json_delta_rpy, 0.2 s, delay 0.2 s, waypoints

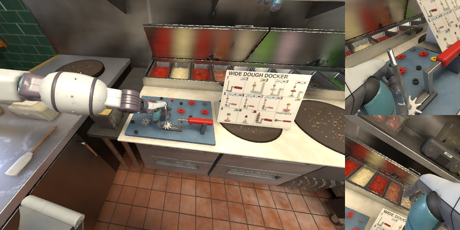R 682 -125 1461, 0 0 -100, 100 0 0, 119, tips 21 -14 152, 30 130 154, 6 130 155. L 574 167 963, -5 -31 -95, -97 25 -3, 14, tips 25 -33 134, 26 -79 136, 9 -56 79. Base. Head 14 48. Camera 157 19 1500, 65 17 -74, 25 -97 0

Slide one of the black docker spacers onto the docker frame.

{"right": {"position": {"x": 0.1, "y": 0.5, "z": -0.2}, "rotation": {"roll": -0.1, "pitch": -0.2, "yaw": 0.0}}, "left": {"position": {"x": 81.1, "y": 44.8, "z": 12.9}, "rotation": {"roll": 0.5, "pitch": -0.3, "yaw": 6.6}, "grip": 0.15, "thumb": {"thumb_x": -0.4, "thumb_y": 1.6, "thumb_z": -1.2}, "index": {"index_x": -1.0, "index_y": -5.0, "index_z": 0.0}, "middle": {"middle_x": 0.0, "middle_y": 2.5, "middle_z": 10.3}}, "base": {"forward": -0.5, "left": -0.2, "turn_left": 0.0}, "head": {"pan": 0.0, "tilt": -0.2}}
